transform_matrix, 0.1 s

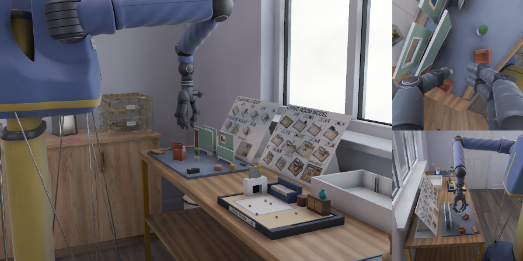R 578 214 163, 1 -4 -100, -77 -64 2, 31, tips 0 -27 176, 15 26 178, -15 26 178. Base. Camera 197 -1858 508, 19 96 -18, 98 -20 -2
matrix: 0.639 -0.769 0.012 0.578 -0.768 -0.639 -0.044 0.214 0.041 0.019 -0.999 0.163; gripper: 0.031; thumb: 0.000 -0.027 0.176; index: 0.015 0.026 0.178; middle: -0.015 0.026 0.178
base: 0.000 0.000 0.000

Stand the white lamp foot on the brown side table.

matrix: 0.613 -0.790 -0.007 0.571 -0.790 -0.612 -0.032 0.245 0.021 0.025 -0.999 0.159
